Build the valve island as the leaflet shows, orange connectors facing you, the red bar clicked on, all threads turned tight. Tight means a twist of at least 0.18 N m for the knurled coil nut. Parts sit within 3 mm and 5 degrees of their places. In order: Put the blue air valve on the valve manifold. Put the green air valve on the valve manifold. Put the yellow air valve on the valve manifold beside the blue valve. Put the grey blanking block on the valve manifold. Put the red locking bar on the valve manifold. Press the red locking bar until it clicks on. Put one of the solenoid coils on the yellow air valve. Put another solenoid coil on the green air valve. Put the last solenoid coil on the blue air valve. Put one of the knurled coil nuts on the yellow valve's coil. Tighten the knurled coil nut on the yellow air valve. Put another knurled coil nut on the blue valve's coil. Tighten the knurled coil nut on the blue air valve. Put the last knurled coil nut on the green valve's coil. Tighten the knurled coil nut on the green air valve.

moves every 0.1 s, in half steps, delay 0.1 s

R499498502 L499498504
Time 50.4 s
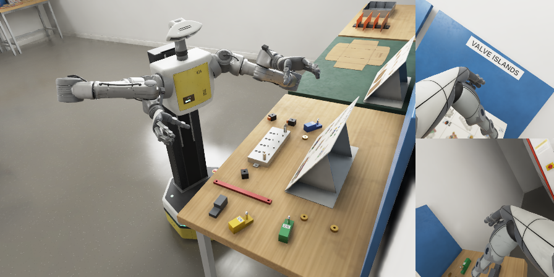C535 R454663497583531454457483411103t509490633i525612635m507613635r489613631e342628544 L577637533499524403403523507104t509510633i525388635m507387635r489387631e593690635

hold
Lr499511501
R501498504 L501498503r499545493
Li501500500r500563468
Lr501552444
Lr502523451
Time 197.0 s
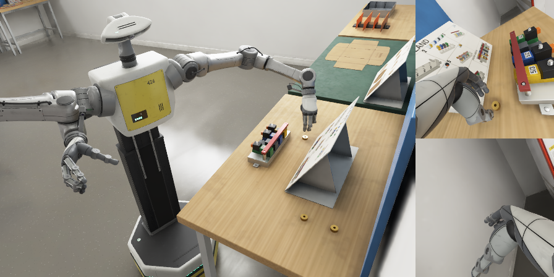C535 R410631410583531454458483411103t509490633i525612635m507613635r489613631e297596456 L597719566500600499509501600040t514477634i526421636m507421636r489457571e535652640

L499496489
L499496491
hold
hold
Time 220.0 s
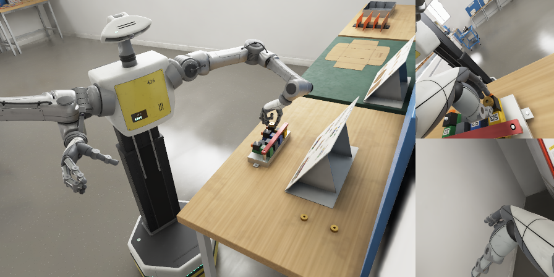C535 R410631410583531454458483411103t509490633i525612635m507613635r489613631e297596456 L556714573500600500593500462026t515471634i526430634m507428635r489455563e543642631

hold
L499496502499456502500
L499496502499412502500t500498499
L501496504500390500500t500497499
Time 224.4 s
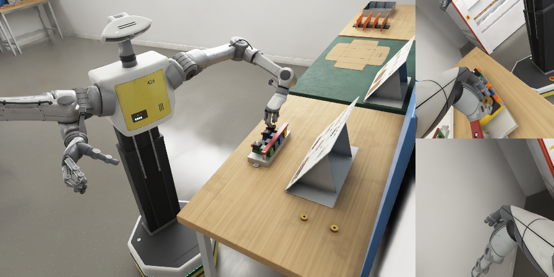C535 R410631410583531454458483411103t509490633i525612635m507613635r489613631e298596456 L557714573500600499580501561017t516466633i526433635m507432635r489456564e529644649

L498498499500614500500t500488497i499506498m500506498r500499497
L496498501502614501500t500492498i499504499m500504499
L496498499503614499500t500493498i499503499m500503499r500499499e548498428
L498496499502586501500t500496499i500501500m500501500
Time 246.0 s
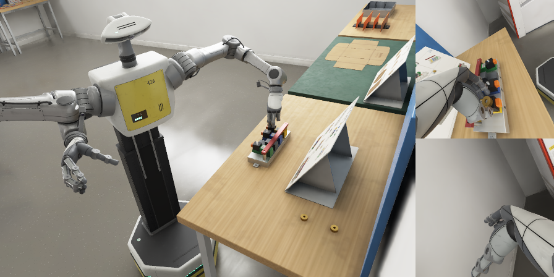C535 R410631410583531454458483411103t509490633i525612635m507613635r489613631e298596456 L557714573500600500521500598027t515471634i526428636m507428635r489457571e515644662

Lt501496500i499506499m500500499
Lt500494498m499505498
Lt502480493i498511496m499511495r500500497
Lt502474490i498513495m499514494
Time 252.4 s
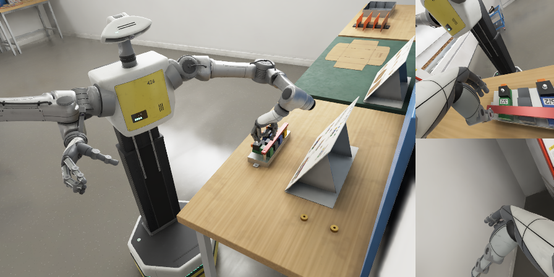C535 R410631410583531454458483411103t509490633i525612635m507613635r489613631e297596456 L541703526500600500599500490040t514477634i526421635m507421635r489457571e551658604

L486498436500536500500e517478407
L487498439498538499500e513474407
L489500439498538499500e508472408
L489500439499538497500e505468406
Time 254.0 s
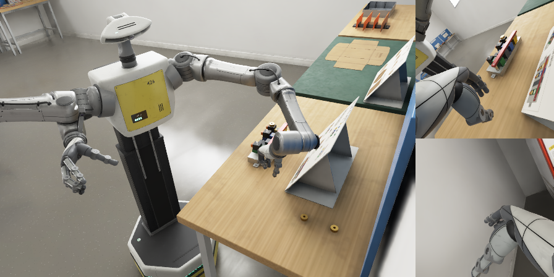C535 R409631409583531454458483411103t509490633i525612635m507613635r489613631e297596456 L538706477500600501536501407040t514477634i526421635m507421635r489457571e545636533

L512504453498538499500e458480437
L513504456499538497500e457482441
L514504458499538497500e457486447
L516502459498538499500e459498452
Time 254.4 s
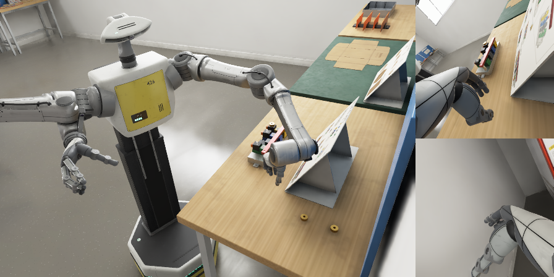C535 R409631409583531454458483411103t509490633i525612635m507613635r489613631e297597456 L541707466500600501509501400040t514477634i526421635m507421635r489457571e537631521

L518504460498538499500
L519506462498538499500
L521508465499540497500
L520508467499540497500
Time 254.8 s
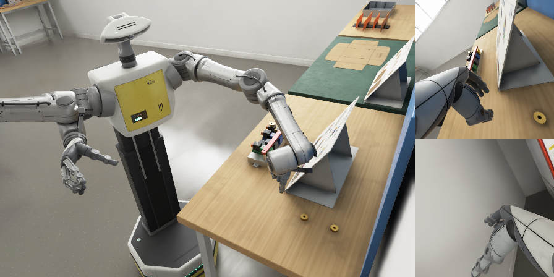C535 R409631409583531454458483411103t509490633i525612635m507613635r489613631e297596456 L545708457499600501481501402040t514477634i526421635m507421635r489457571e529631512

L522508467498538499500
L523510470498538499500
L524510472498538499500
L526512475498538499500
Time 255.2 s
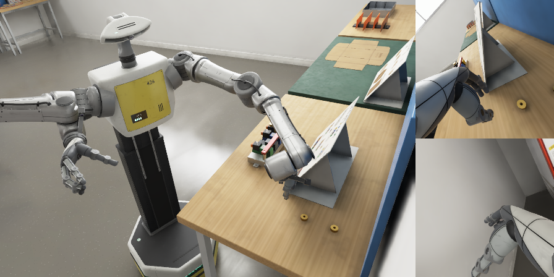C535 R409631409583531454458483411103t509490633i525612635m507613635r489613631e297596456 L550709450500600501455501411040t514477634i526421635m507421635r489457571e524632507

L527512476498538499500
L527514477498538499500
L526514479496538499500
L525516483496540499500
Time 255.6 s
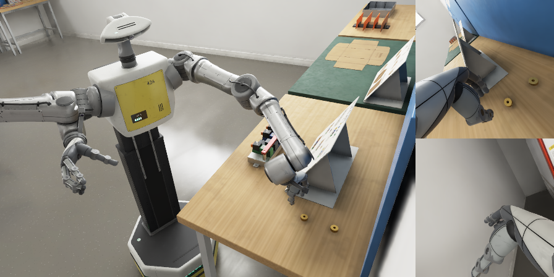C535 R409631409584531454458483411103t509490633i525612635m507613635r489613631e297596456 L555712444500600501432500426040t514477634i526421635m507421635r489457571e521632505

L525518488498538499500
L522520493498536499500
L516522495498534499500
L511518499498528499500
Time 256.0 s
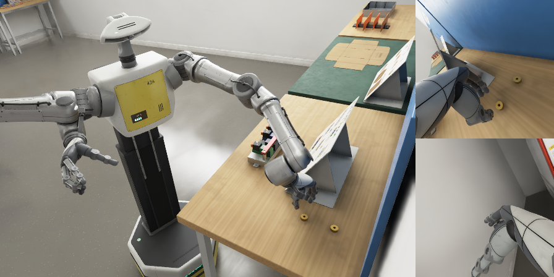C535 R409631409584531454458483411103t509490633i525612635m507613635r489613631e297596456 L560715441500600500415501447040t514477634i526421635m507421635r489457571e523632506

L506514502498520499500
L503506503497510501500
hold
L499498504500500500500
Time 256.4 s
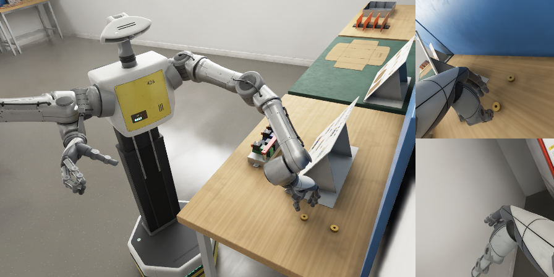C535 R409631409584531454458483411103t509490633i525612635m507613635r489613631e297596456 L561718440500600500409500458040t514477634i526421635m507421635r489457571e526632509

L499498504
hold
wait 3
L502498505
hold
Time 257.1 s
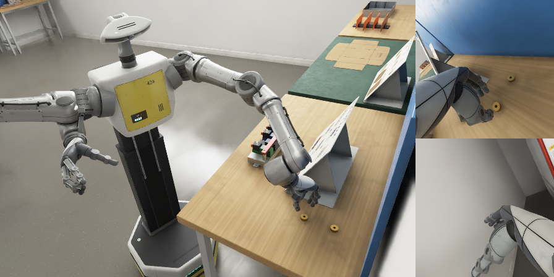C535 R409631409584531454458483411103t509490633i525612635m507613635r489613631e297596456 L561718440500600500409500458040t514477634i526421635m507421635r489457571e526632509

L502500505
hold
L501498504
hold
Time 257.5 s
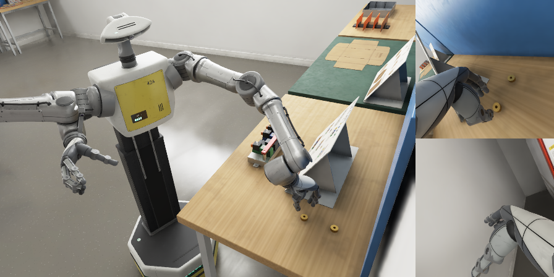C535 R409631409584531454458483411103t509490633i525612635m507613635r489613631e297596456 L562718441500600500409500458040t514477634i526421635m507421635r489457571e526632509

L501504504
L501518504
L499538504
L499552502
L501554503
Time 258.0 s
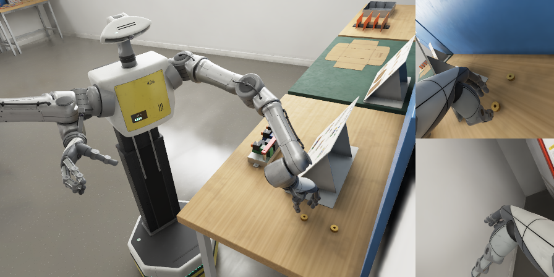C535 R409631409584531454458483411103t509490633i525612635m507613635r489613631e297596456 L562722441500600500409500458040t514477634i526421635m507421635r489457571e525635508

L501544504
L501528504
L499512504
hold
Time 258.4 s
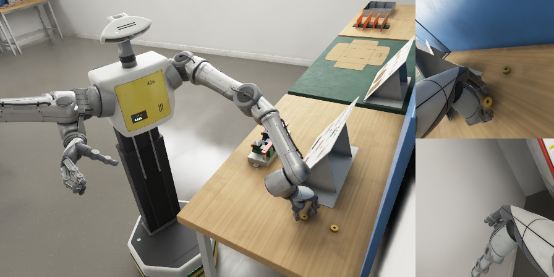C535 R409631409584531454458483411103t509490633i525612635m507613635r489613631e297596456 L562732440500600500409500458040t514477634i526421635m507421635r489457571e522642507

hold
hold
L501500504
L501504504
L499508504499500502500
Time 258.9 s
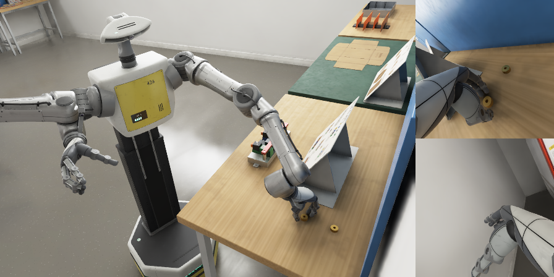C535 R409631409584531454458483411103t509490633i525612635m507613635r489613631e297596456 L562732441500600500409500458040t514477634i526421635m507421635r489457571e522643507

L499510502
L501508503
L501498504
L499498504
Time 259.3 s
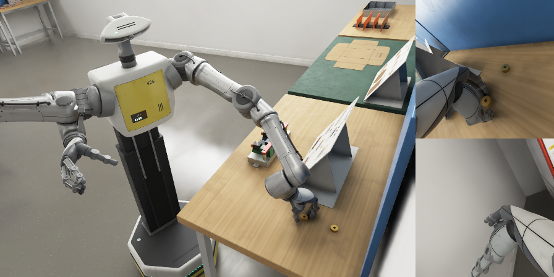C535 R409631410584531454458483411103t509490633i525612635m507613635r489613631e297596456 L562734441500600500409500458039t514477634i526422635m507422635r489457571e522644506

hold
hold
hold
hold
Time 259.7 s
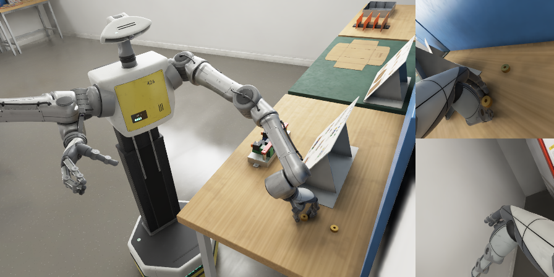C535 R409631409584531454458483411103t509490633i525612635m507613635r489613631e297596456 L562734441500600500409500458040t514477634i526422635m507421635r489457571e522644506

hold
L499498502500498500500t501497500i500504500m500504500
Lt501493501i500508500m500507500
Lt502490501i500510500m500510500
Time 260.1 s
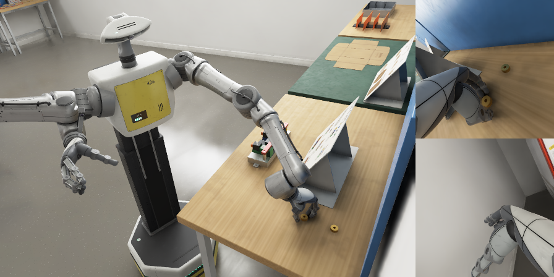C535 R409631409584531454458483411103t509490633i525612635m507613635r489613631e297596456 L562733440500600500410500457036t514476634i526423635m507423635r489457571e522644506

L499498504t500497500i500502500m500502500
Lt501484495i499508498m500508497r500500498
Lt503471489i498515495m499515494r500500497
Lt504465485i497519493m499518492r500500497
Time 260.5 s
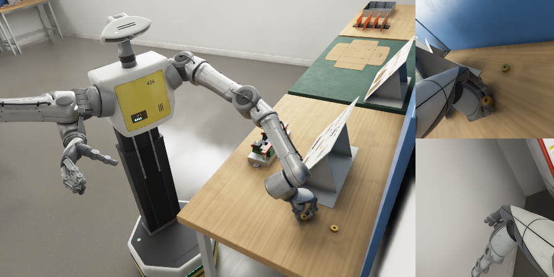C535 R409631409584531454458483411103t509490633i525612635m507613635r489613631e297596456 L562734440500600500410500457018t516465633i526432635m506431634r489457569e522644506

L499494504t503468486i497517494r500500497
L499478504t503468486m500516493r500500497
L498456506t503469486i498517494r500500497
L483434513498496499500t503470487r500499497
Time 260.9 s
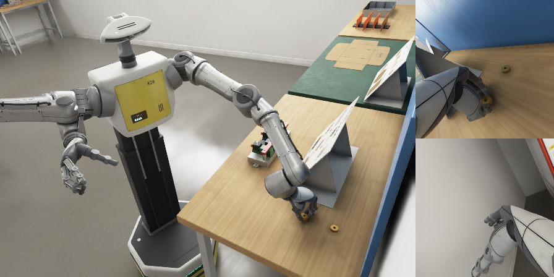C535 R409631409584531454458483411103t509490633i525612635m507613635r489613631e297596456 L562731440500600500410500457016t516464633i525432635m506432634r489457566e522643506

L465420522500492500500t502472489i498515495m500515494r500499497
L444426540500490500500t502475490i497514495m499514494r500499497
L427440557501490503500t501477491i497512496m499513495
L423456575501492503500t501480493i498511497m499511496r500499498
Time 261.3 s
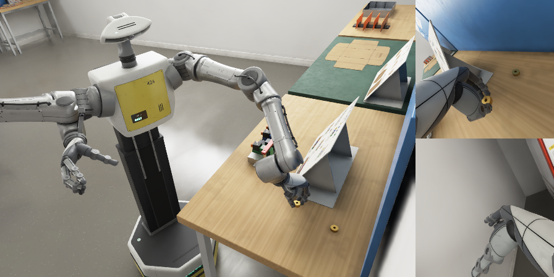C535 R409631409584531454458483411103t509490633i525612635m507613635r489613631e297596456 L553717446501600499412500453017t516465633i526432635m506432635r489455562e528629511

L428466585501494503500t501481494
L440474596t500482494i499511497r500498499
L450478603503496503500t500482494i498509497m501509496
L458482608504494501500t500483494i498508497
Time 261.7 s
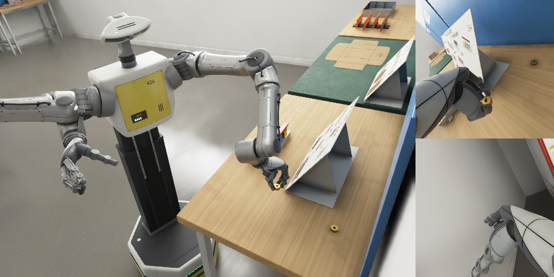C535 R409631409584531454458483411103t509490633i525612635m507613635r489613631e297596456 L539710463501600498413500450017t516466633i526433635m506433635r489454560e535616521

L468486612504494501500t500483495m500508497
L477488615t500483494
L485490617503496503500t500480493i499509497m499510496
L493492618t500480493e530478572
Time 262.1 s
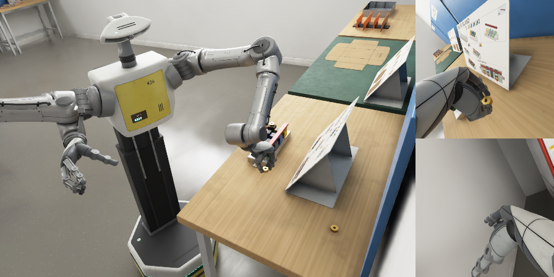C535 R409631409584531455458483411103t509490633i525612635m507613635r489613631e297596456 L533707486501600499415500448017t516466633i525432635m506432635r489453560e542610533

L499494618t501478492i498511497m500511495e526480572
L506496618502498501500t501478492e526484579
L512498618502496501500t501477492i498512496m500512495e525488587
L517498616t501477492
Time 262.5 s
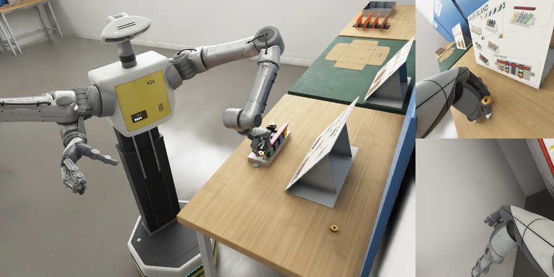C535 R409631409584531455458483411103t509490633i525612635m507613635r489613631e297596456 L534706512500600498416499446017t516465633i525432635m506432635r489453560e550604554

L522500615t500478492
L526500615502498501500t500479493i498511497m500511496
L529502613t500480493i498510497
L533502613t500480493m500510496
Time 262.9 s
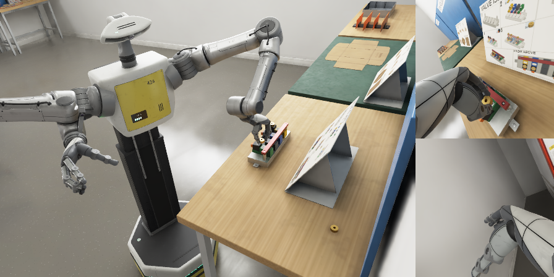C535 R410631409584531455458483411103t509490633i525612635m507613635r489613631e297596456 L538706533500600498416499445017t516466633i526433635m507432635r489453560e552603571

L536502610503498499500t500482494i499509497
L538504604503496499500t499483494
L535508595t499484495m499509496
L526516566t499484495i498508497
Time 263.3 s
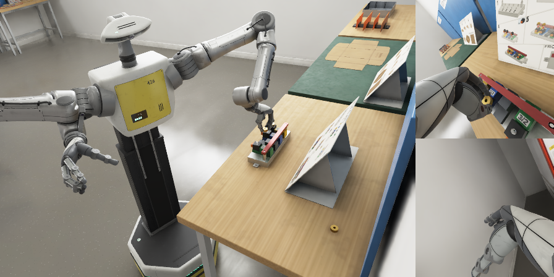C535 R410631410584531454458483411103t509490633i525612635m507613635r489613631e297596456 L546707555500600499417499444017t516466633i526433635m507432635r489453560e551603598

L515524537t499484495i498507498
L506518513t499483495m500508497
Lt500482494i499508498m500509497
Lt500481494i499509497
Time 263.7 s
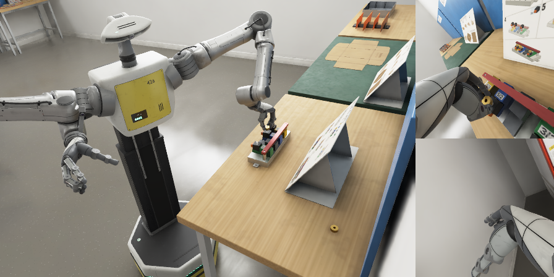C535 R410631410584531454458483411103t509490633i525612635m507613635r489613631e297596456 L549711562500600500417500444017t516466634i525432635m506432635r489453560e549605608

Lt499482494
Lt499483495m500509496
Lt499484495i498508498
Lt499484495
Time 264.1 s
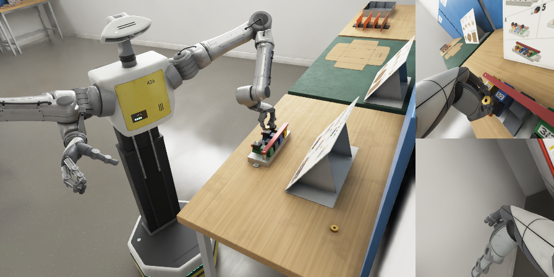C535 R410631410584531454458483411103t509490633i525612635m507613635r489613631e297596456 L549711562500600500417500444017t516466634i526433635m506433635r489453560e549605608

Lt499484495i499507498m500508497
L498498499t499484495
L496498499t499485496
Lt499486496m500507497
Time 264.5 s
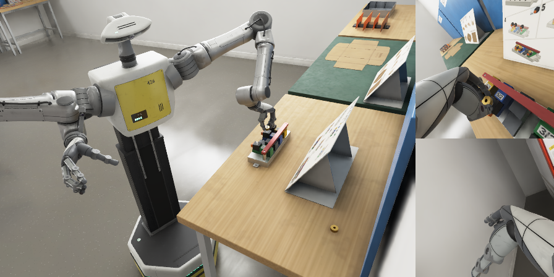C535 R410631410583531454458483411103t509490633i525612635m507613635r489613631e297596456 L549711561500600500417500444017t516466634i526433635m507432635r489453560e549605607

Lt499486496i498506498
Lt499487496
Lt499487496i499505498
L499500502t499487496
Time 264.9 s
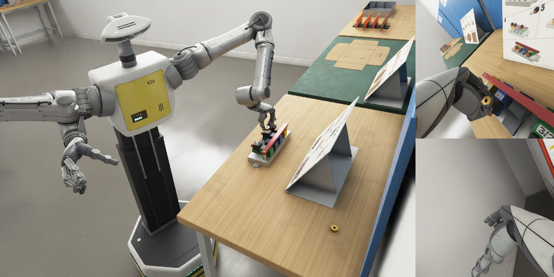C535 R410631410584531454458483411103t509490633i525612635m507613635r489613631e297596456 L549711561500600500417500444018t516467634i525433635m507433635r489453560e549605607

L501504503501498503500t499486495i499506498
L501508503t499484495i499507498m500508497
L500508500t499483495
L498508499t499480494i498509498m500510496
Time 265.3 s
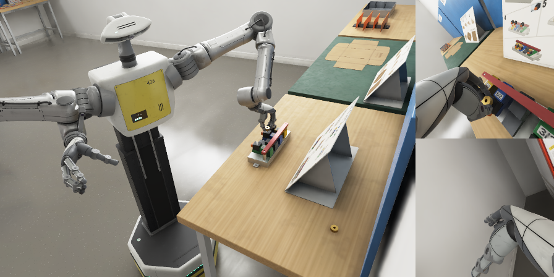C535 R410631410584531454458483411103t509490633i525612635m507613635r489613631e297596456 L549712561499600501418499443018t516466634i526433635m507432635r489453560e549605606

L497508501t499480493i498509497
L497508501t499481494
Lt499484495i499508498m499509497
L499498502t499485495i499507498m499508497
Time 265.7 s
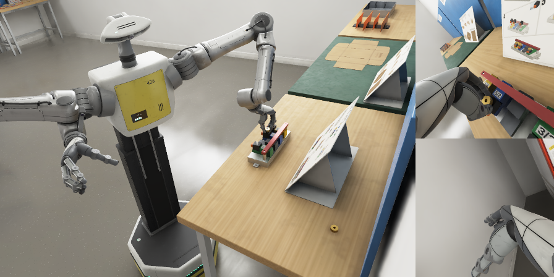C535 R410631410584531454458483411103t509490633i525612635m507613635r489613631e297596456 L549714561499600501418500443017t516466634i526433635m507432635r489453560e550606605

Lt499485495
Lt499484495
Lt499484495
Lt499484495
Lt499484495
Lt499485495
